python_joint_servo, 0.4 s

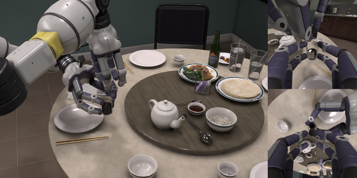R joints 107 11 -86 69 -85 99 132, 815 -45 1012, 14 -3 -99, -27 96 -6, 35, tips 29 -30 234, 29 31 235, -29 31 235, -29 -31 234. L joints 51 29 -50 115 -136 47 -72, 786 -53 913, 59 -75 -30, -79 -62 0, 38, tips 30 31 233, 29 -33 234, -29 -33 234, -29 32 234. Torso joints 469. Camera 776 -1160 1683, 10 84 -54, 99 -12 0
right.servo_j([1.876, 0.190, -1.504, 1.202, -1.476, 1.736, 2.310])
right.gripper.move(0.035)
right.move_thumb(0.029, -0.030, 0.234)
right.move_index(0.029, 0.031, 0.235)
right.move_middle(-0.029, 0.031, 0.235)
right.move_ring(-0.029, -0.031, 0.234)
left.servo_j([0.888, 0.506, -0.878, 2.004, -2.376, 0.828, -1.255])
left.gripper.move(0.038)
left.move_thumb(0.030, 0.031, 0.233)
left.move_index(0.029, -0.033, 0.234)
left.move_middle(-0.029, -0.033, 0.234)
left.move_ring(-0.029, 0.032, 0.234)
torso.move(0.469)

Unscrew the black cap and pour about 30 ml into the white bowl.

right.servo_j([1.871, 0.193, -1.504, 1.207, -1.476, 1.731, 2.311])
right.gripper.move(0.036)
right.move_thumb(0.029, -0.031, 0.234)
left.servo_j([0.888, 0.507, -0.878, 2.005, -2.377, 0.828, -1.255])
left.gripper.move(0.023)
left.move_thumb(0.029, 0.014, 0.227)
left.move_index(0.029, -0.005, 0.224)
left.move_middle(-0.029, -0.006, 0.224)
left.move_ring(-0.029, 0.004, 0.223)
